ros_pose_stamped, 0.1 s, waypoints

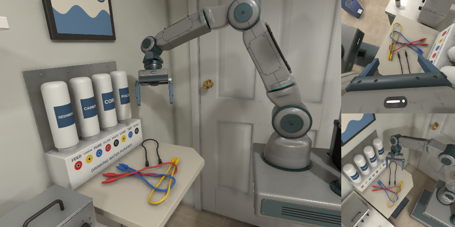R 527 78 244, -18 46 -87, 93 37 1, 110. Base. Camera 215 768 424, 33 -90 -29, -94 -33 -6
pose: {position: {x: 0.5272, y: 0.0784, z: 0.2436}, orientation: {x: -0.542, y: -0.800, z: -0.147, w: 0.211}}
gripper: {position: 0.1100}
base: {forward: 0.0000, left: 0.0000, turn_left: 0.000}

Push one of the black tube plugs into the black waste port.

pose: {position: {x: 0.5273, y: 0.0782, z: 0.2126}, orientation: {x: -0.548, y: -0.795, z: -0.147, w: 0.213}}
base: {forward: 0.0000, left: 0.0000, turn_left: 0.001}
